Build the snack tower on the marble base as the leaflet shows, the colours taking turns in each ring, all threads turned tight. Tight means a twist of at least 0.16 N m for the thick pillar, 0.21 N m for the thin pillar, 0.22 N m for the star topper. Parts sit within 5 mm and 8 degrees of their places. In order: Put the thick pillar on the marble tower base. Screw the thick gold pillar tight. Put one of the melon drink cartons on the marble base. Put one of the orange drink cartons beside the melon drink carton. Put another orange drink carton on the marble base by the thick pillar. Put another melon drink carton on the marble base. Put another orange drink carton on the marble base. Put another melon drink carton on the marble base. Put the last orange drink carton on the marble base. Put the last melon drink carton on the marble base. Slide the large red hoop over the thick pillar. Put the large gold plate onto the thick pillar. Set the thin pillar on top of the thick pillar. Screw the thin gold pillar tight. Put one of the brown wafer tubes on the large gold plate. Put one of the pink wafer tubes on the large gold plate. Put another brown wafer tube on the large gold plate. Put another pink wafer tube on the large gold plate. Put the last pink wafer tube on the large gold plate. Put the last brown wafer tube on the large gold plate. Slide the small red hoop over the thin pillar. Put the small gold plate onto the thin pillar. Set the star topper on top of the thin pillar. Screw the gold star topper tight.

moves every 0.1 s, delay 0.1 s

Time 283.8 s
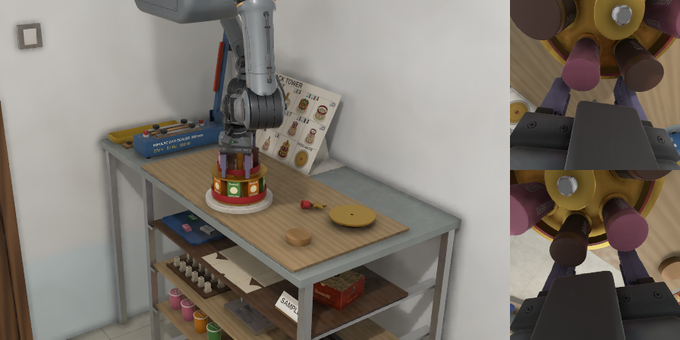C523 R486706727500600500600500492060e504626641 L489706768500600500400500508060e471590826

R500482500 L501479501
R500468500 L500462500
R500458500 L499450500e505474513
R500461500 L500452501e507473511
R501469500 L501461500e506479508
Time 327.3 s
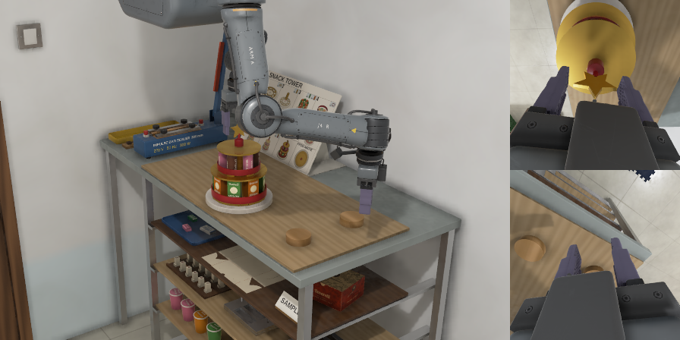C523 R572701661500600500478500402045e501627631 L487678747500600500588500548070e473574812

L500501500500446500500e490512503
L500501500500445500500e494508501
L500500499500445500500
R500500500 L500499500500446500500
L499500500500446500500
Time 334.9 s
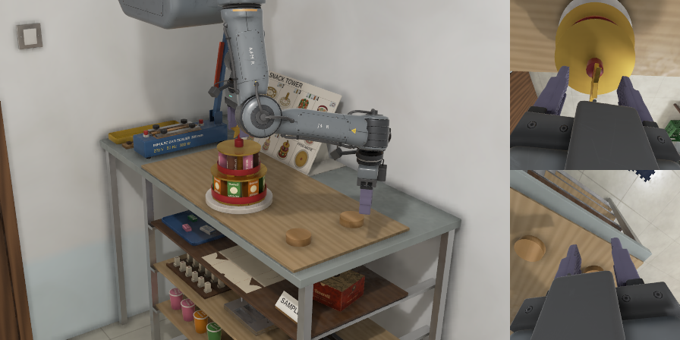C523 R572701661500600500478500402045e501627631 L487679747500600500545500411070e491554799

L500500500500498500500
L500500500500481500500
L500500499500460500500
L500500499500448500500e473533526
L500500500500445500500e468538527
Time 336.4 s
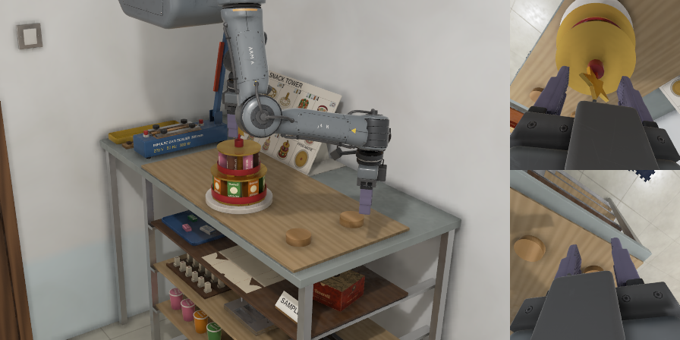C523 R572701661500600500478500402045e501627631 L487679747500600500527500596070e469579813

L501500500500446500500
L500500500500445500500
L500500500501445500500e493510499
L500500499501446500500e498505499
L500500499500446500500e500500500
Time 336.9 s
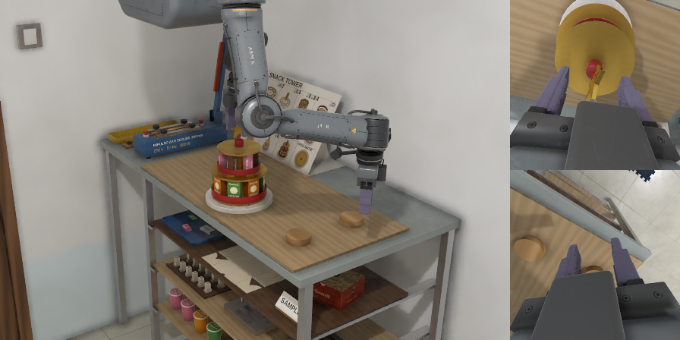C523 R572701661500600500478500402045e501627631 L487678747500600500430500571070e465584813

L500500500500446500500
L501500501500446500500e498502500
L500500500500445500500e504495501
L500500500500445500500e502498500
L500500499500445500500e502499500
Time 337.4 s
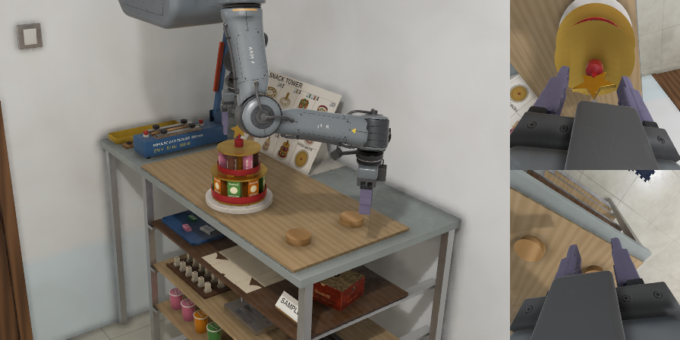C523 R572701661500600500478500402045e501627631 L487679747500600500403500476070e465584813

L499500500500446500500e500500500
L500499500500446500500e499501501
L500500500499445500500e500499501
L500500500499445500500
L500500500500446501500
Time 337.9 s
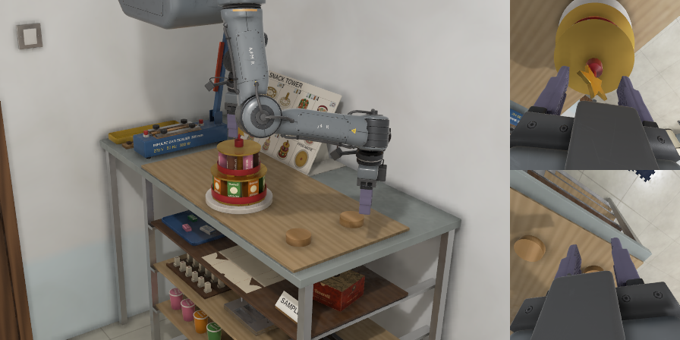C523 R572701661500600500478500402045e501627631 L487679747500600500473500404070e465585813

L500501500500447501460e492510498
L500500500500464500460
L500500500500487500460
L500500500500498500500
L500500500500500500460
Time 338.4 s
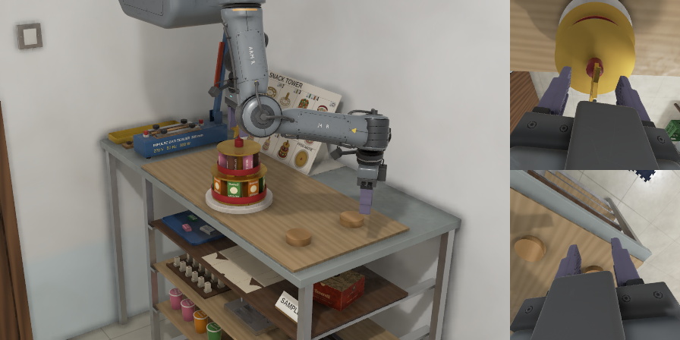C523 R572701661500600500478500402045e501627631 L487679747500600500545500411058e461588813

L500500500500500500460
L500500500500500500470
hold
hold
hold
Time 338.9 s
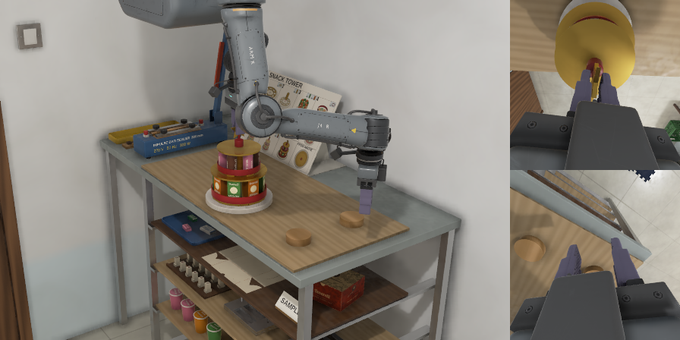C523 R572701661500600500478500402045e501627631 L487679747500600500545500411010e461588813

L500500500500502500500
L500500500500519500500
L500500500500541500500
L500500500500552500500e511488501
L500500499500554499500
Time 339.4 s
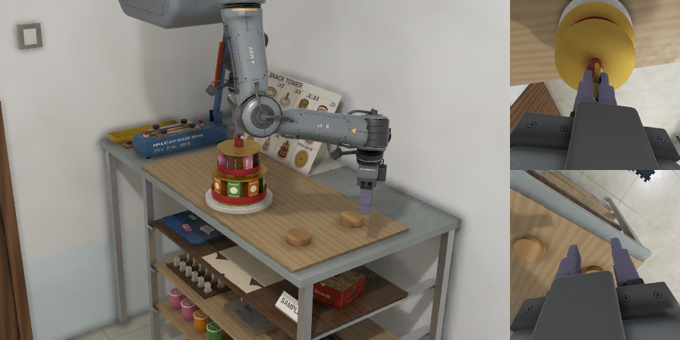C523 R572701661500600500478500402045e501627631 L487679747500600500515500401009e462587813

L500500499500554499500
L501500499500555500500e512487499
L500500499500555500500
L500500499500554499500e512486499
L500500498500554499500
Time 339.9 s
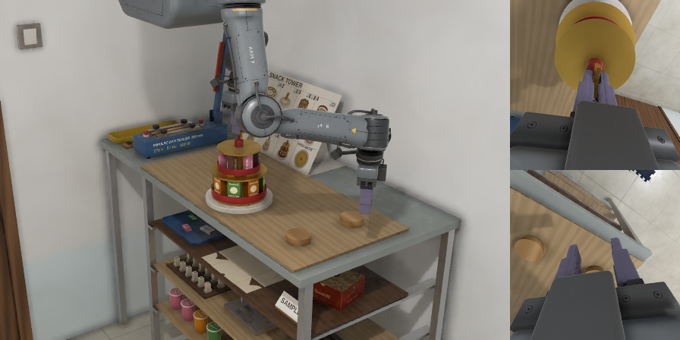C523 R573701661500600500478500402045e501627631 L487679748499600500422500437009e469580813

L500500498499555500500
L499500498499555500500e512485497
L499500498500554500500
L499500498500554500500
L499500498500555500500e513485494
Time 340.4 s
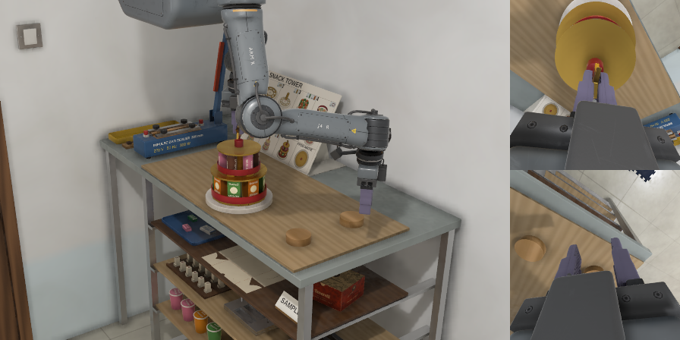C523 R573701661500600500478500402045e501628632 L487679748500600500403500526009e476572811

L498500498500555500500e507492496
L498500498500554500500e503497498
L498500499500554500500e499501501
L498500499500555500500e501499499
L498500499500555500500e499501500
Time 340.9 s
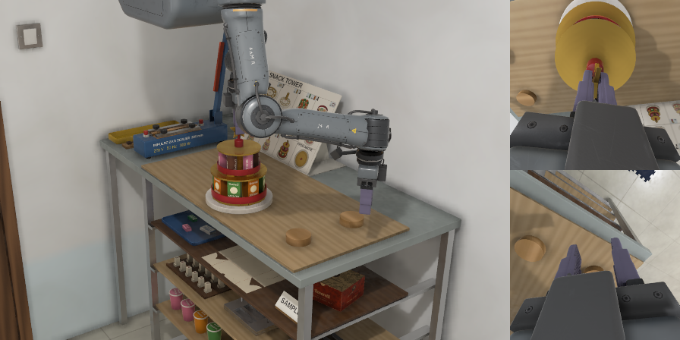C523 R573701661500600500478500402045e501627632 L488679747500600500484500599009e479568809

L498500499500555500500
L498500499500555500500e499501501
L498500500500555500500e497503502
L498500500500554500500e498501502
L498500500500554500500e500499501
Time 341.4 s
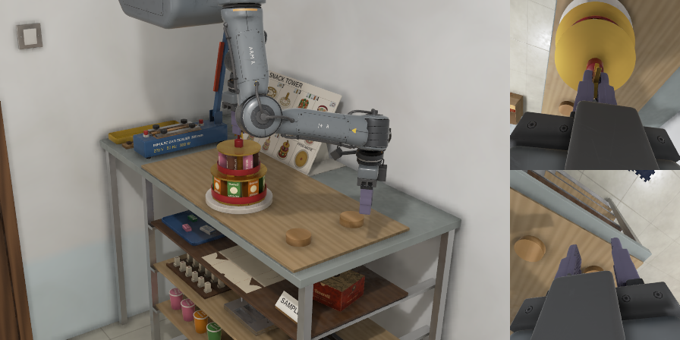C523 R573701661500600500478500402045e501627631 L487679747500600500571500571009e479568809

L499500500500555500500e500500500
L499500500500555500500e498502502
L499500500500555500500e500499501
L499500500500554500500
L500500500500543500500
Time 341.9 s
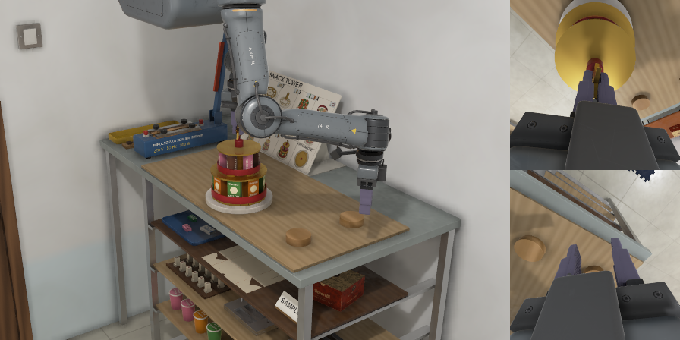C523 R572701661500600500478500402045e501627632 L487679747500600500593500464009e479568809

L500500500500531500500
L500500500500524500500
L500500499500523500500e513485490
L500500499500521500500e530465472
L500500500500513500500e527468472
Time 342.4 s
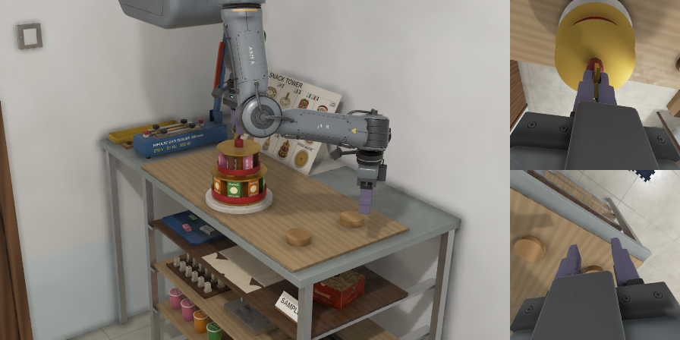C523 R572701661500600500478500402045e501627631 L487679747500600500555500416009e485562805

hold
hold
hold
L500500500500500500540
L500500500500500500540
L500500500500499500540
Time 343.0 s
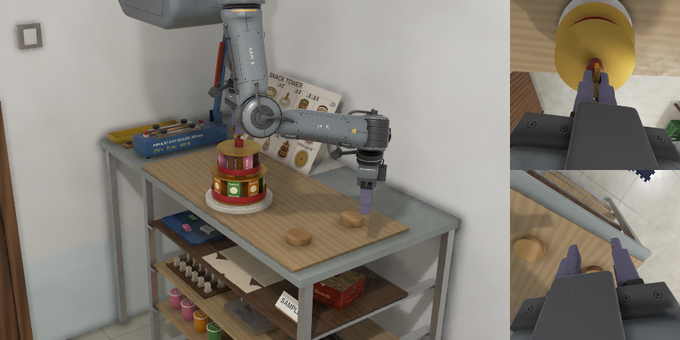C523 R572701661500600500478500402045e501628632 L487679747500600500544500410009e491554798

L500500500500499500540
L500500500500500500540
L500500500500500500540
L500500500500500500537
hold
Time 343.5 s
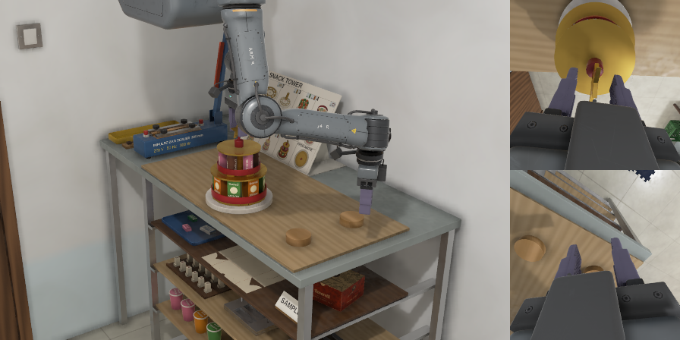C523 R572701661500600500478500402045e501627632 L487679747500600500545500411049e491554799

hold
hold
hold
hold
L500500500500496500500
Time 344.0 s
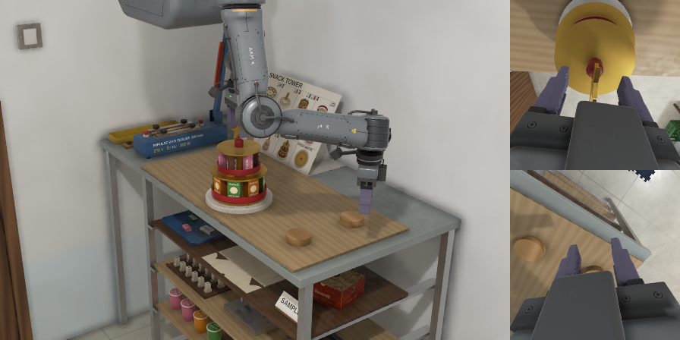C523 R572701661500600500478500402045e501627632 L487679747500600500545500411070e491554799

L500500500500477500500
L500500499500456500500e485519516
L500500499500447500500e471535527
L500500500500446500500e465541527
L500500502500446501500e470534519
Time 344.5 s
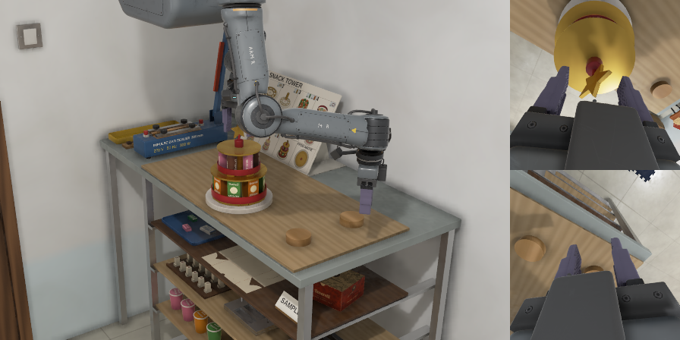C523 R573701661500600500478500402045e501627631 L487679747500600499590500457070e484562806

L500500501500446500500
L500500500500445500500
L500500499500445500500
L501501500500446500500
L500501500500446500500
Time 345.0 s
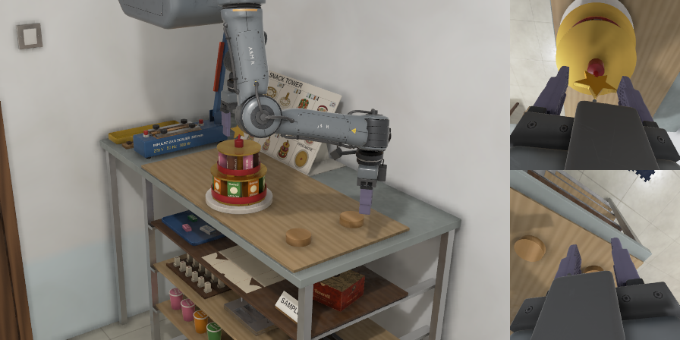C523 R572701661500600500478500402045e501627631 L487679747500600499582500557070e472576812

L500500500501445500500e493509501
L500500499500446500500
L501500499500446500500e493509501
L499500501500446501500
L500499500500445500500
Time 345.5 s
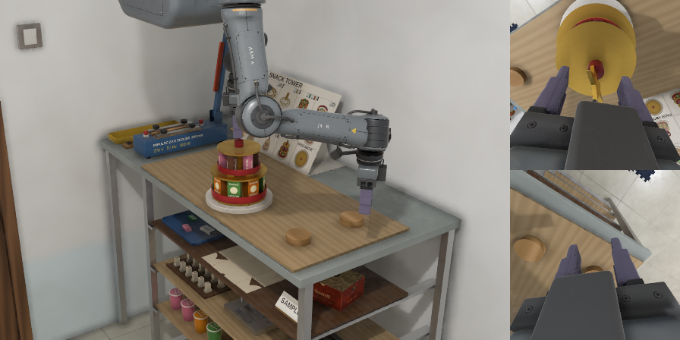C523 R572701661500600500478500402045e501627631 L487679747500600500503500600070e467582813

L500500500500445500500e492509499
L500501500500446500500e500501499
L500500500500446500500
L500500500500445500500e502499499
L499500500500445501500e502498499
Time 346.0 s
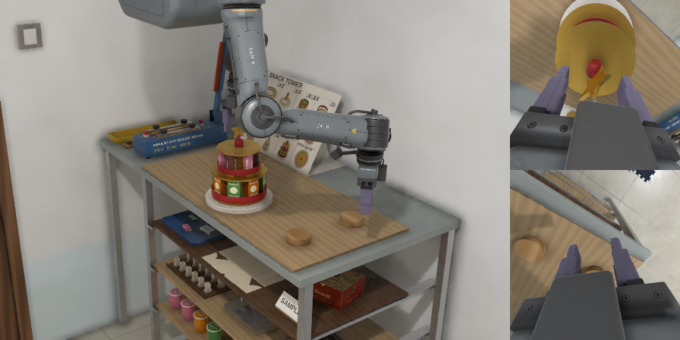C523 R573701661500600500478500402045e501627631 L487679747500600500415500552070e463586813

L501500500500446500500e500501499
L500500500500446500500e501499500
L499500500500446500500e502498500
L500500500500445500500e499501500
L500500499500445500500e501500500
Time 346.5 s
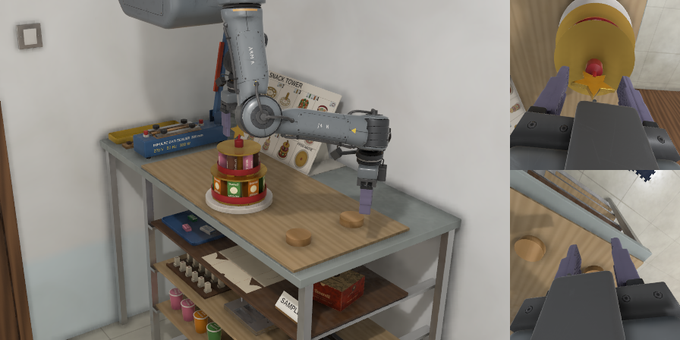C523 R573701661500600500478500402045e501627631 L487679747500600500418500443070e464585813

L500500500500446501500
L500500500499446500500e500499500
L500500500500445500500e501498501
L501499500500445500500
L500500499500449500460
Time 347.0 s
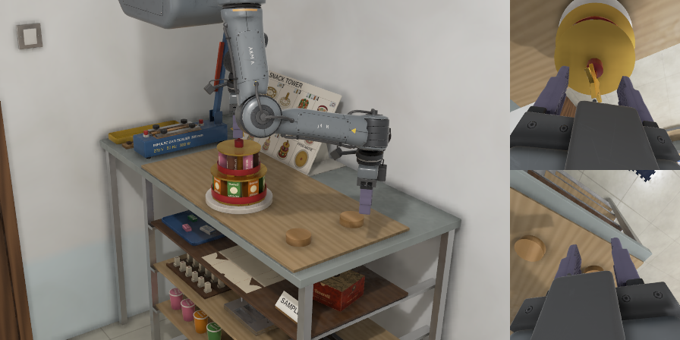C523 R573701661500600500478500402045e501627631 L487679747500600500508500400070e464585813

L499501500500469500460
L500500501500490500460
hold
L500500500500500500460
L500500499500500500460
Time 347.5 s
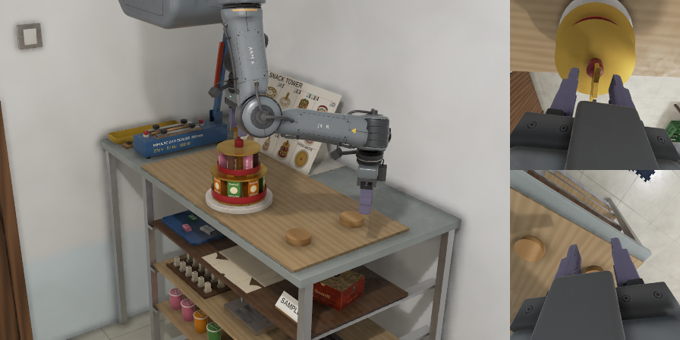C523 R572701661500600500478500402045e501627631 L487679747500600500545500411038e461589813

L500500500500500500469
Le502497501
hold
hold
L500500500500504500500
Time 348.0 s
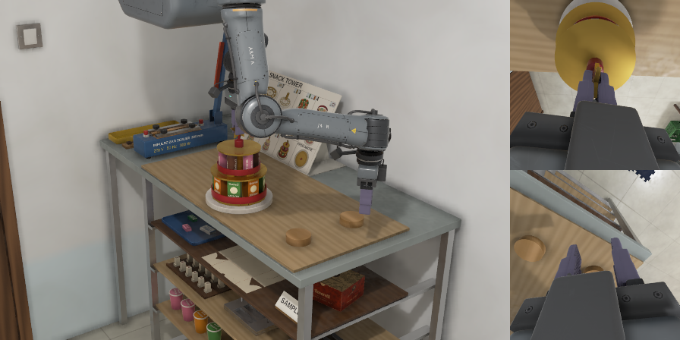C523 R572701661500600500478500402045e501627631 L487679747500600500545500411009e462588813

L500500500500523500500
L500500500500544500500
L501500499500553500500e511488500
L501500499500554500500
L501500499500554500500e512487500
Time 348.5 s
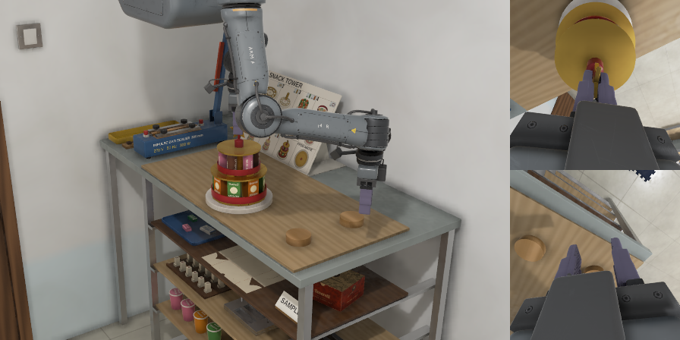C523 R572701661500600500478500402045e501627631 L487679747500600500491500400009e464585813

L500500499500555500500
L500500498500555500500e513487498
L500500498500555500500
L500500498500554500500e513486497
L500500498500555500500
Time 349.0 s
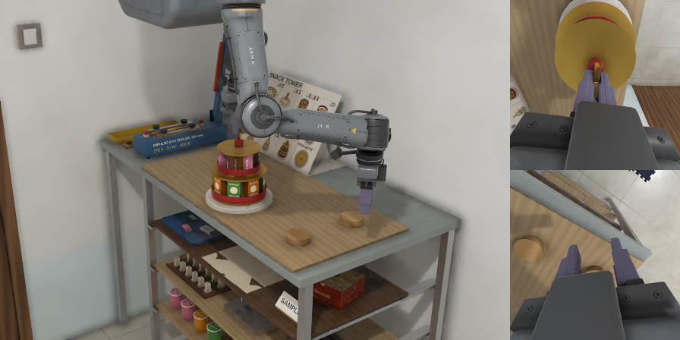C523 R573701661500600500478500402045e501627631 L487679748500600500405500468009e471578812

L499500497500555500500e514485496
L499500497499555500500
L499500497499555500500e513485494
L498500497500555500500e509491496
L498500498500555500500e504496498
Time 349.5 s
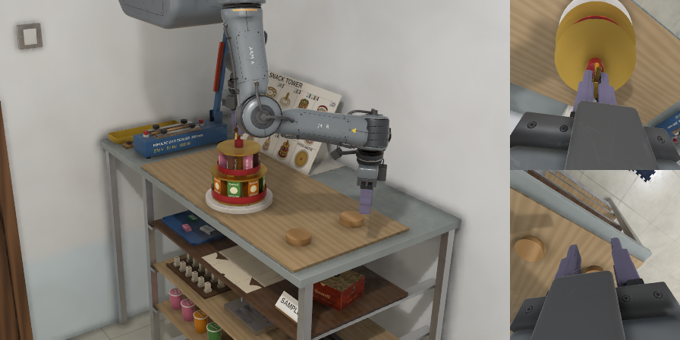C523 R573701661500600500478500402045e501627631 L488679748500600500425500566009e478569810

L498500498499554500500e500499500
L498500498500555500500e501499500
L497500498500555500500e498503501
L497500499500555500500
L497500499500555500500e500500500
